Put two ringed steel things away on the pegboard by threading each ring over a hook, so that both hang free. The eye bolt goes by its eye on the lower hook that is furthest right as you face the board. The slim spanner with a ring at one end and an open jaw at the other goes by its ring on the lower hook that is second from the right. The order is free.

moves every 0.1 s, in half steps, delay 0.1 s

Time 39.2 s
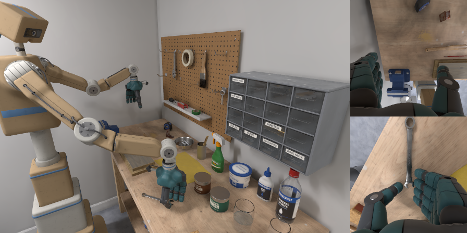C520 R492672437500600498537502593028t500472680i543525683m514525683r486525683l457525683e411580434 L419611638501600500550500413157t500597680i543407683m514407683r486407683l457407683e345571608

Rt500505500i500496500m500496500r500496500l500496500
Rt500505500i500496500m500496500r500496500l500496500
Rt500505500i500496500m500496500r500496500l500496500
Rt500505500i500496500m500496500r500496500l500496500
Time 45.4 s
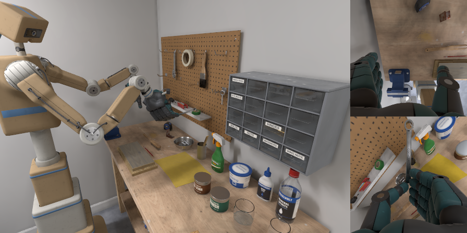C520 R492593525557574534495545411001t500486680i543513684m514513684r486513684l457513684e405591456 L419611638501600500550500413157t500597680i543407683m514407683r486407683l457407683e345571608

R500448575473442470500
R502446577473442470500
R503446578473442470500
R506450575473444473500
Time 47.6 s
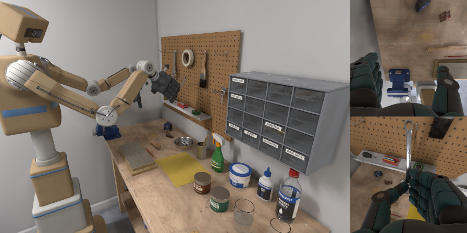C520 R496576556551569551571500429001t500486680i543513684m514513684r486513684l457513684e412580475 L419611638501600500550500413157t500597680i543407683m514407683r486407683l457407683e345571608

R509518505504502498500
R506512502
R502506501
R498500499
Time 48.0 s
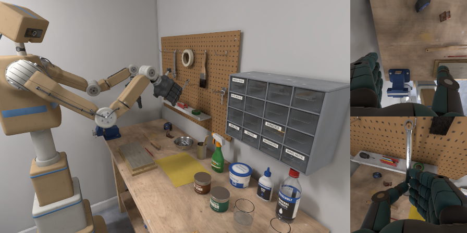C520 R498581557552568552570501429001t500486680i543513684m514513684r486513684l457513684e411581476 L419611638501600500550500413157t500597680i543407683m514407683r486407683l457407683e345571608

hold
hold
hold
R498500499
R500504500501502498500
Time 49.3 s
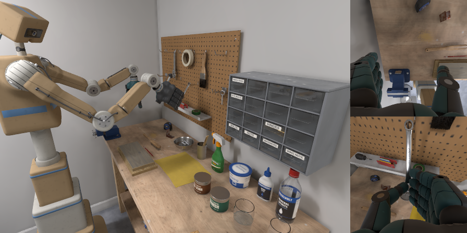C520 R502589560556561556570502428001t500486680i543513684m514513684r486513684l457513684e406587475 L419611638501600500550500413157t500597680i543407683m514407683r486407683l457407683e345571608

R511520512514502486500
R511522512514502486500
R516520516516500484500
R519518518517500483500
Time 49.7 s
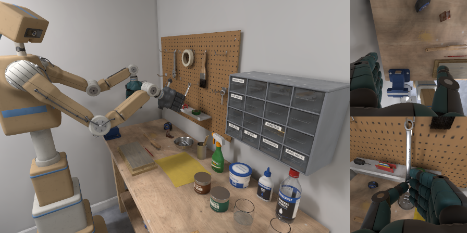C520 R505594563562549562570502428001t500486680i543513684m514513684r486513684l457513684e402592474 L419611638501600500550500413157t500597680i543407683m514407683r486407683l457407683e345571608

R520516519517500483500
R520516519517502483500
R517512514513502487500
R512506510508500491500
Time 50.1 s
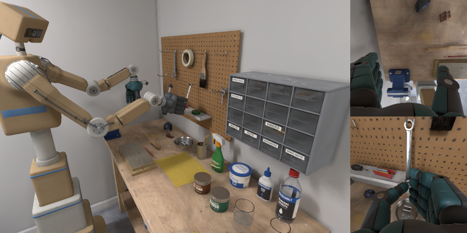C520 R511599568567534566570502429000t500486680i543513684m514513684r486513684l457513684e400593475 L419611638501600500550500413157t500597680i543407683m514407683r486407683l457407683e345571608

R509502508506500492500
R508504506505500494500
R505500504
hold
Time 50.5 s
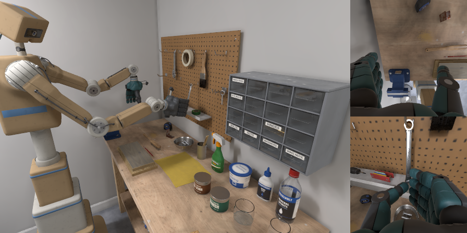C520 R513601570568528568570501429001t500486680i543513684m514513684r486513684l457513684e400592476 L419611638501600500550500413157t500597680i543407683m514407683r486407683l457407683e345571608

hold
hold
hold
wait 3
R493494499t500515492i500495497m500495497r500495497l500495497
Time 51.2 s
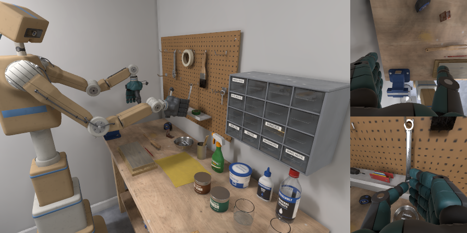C520 R514600570568528568570501429001t500486680i543513684m514513684r486513684l457513684e400592477 L419611638501600500550500413157t500597680i543407683m514407683r486407683l457407683e345571608

Rt500497498i500508499m500506499r500506499l500508499
Rt500479500i500522500m500524501r500524501l500522500
Rt500470501i500520500m500521500r500521500l500520500
Ri500515500r500516500l500515500
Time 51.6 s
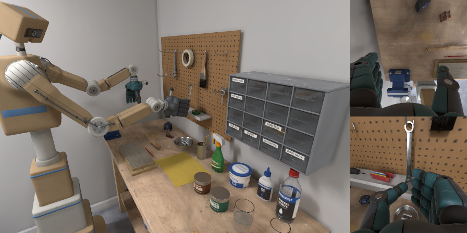C520 R513600570568528568570501429036t500470680i543531684m514531684r486531684l457531684e400592477 L419611638501600500550500413157t500597680i543407683m514407683r486407683l457407683e345571608

Rt500480500i500512499m500512499r500512499l500512499
Rt500489500
hold
Ri500503500m500503500r500503500l500503500
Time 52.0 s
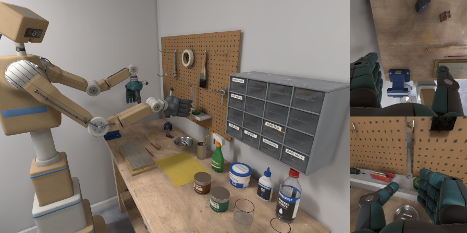C520 R513600570568528568570501429057t500457681i543540683m514540683r486540683l457540683e400592477 L419611638501600500550500413157t500597680i543407683m514407683r486407683l457407683e345571608

hold
hold
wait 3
R489494491
R477490481
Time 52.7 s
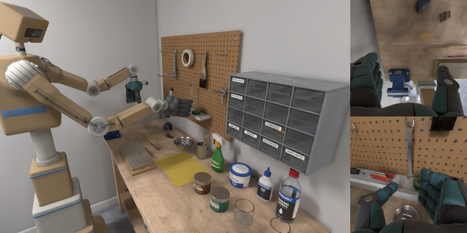C520 R513600570568528568570501429060t500456681i543541683m514541683r486541683l457541683e400593476 L419611638501600500550500413157t500597680i543407683m514407683r486407683l457407683e345571608

R463484469
R455480460
R450478456
R450480456
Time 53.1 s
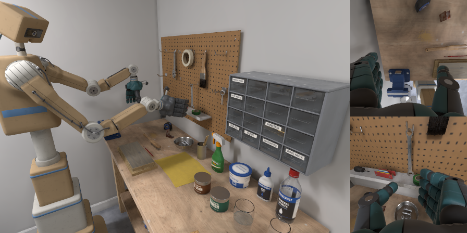C520 R504597562568528567570501428060t500456681i543541683m514541683r486541683l457541683e393599469 L419611638501600500550500413157t500597680i543407683m514407683r486407683l457407683e345571608

R457482462
R466486469
R478490482
R491494492
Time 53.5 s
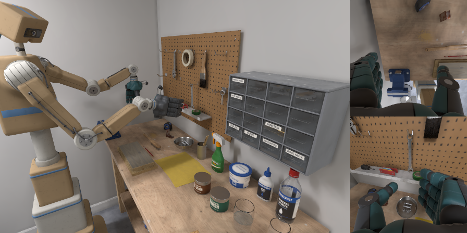C520 R497594555568528567570501428060t500456681i543541683m514541683r486541683l457541683e388603463 L419611638501600500550500413157t500597680i543407683m514407683r486407683l457407683e345571608

hold
R497496500
R496496499
hold
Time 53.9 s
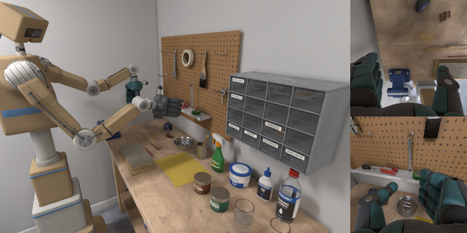C520 R497594555568528568570501429060t500456681i543541683m514541683r486541683l457541683e388603463 L419611638501600500549500413157t500597680i543407683m514407683r486407683l457407683e345571608

hold
hold
hold
hold
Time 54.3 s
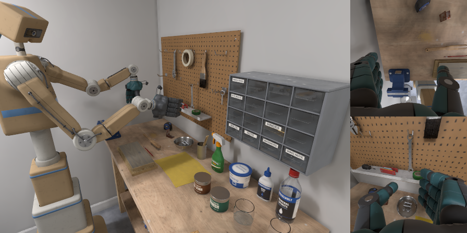C520 R497594555568528568570502429060t500456681i543541683m514541683r486541683l457541683e388603463 L419611638501600500550500413157t500597680i543407683m514407683r486407683l457407683e345571608

hold
hold
hold
hold
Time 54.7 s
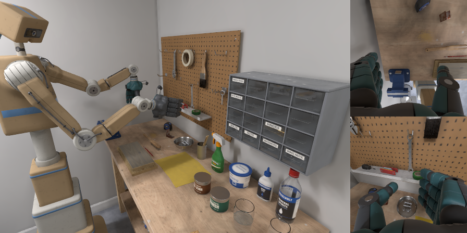C520 R497594555568528568570501429060t500456681i543541683m514541683r486541683l457541683e388603463 L419611638501600500550500413157t500597680i543407683m514407683r486407683l457407683e345571608

done
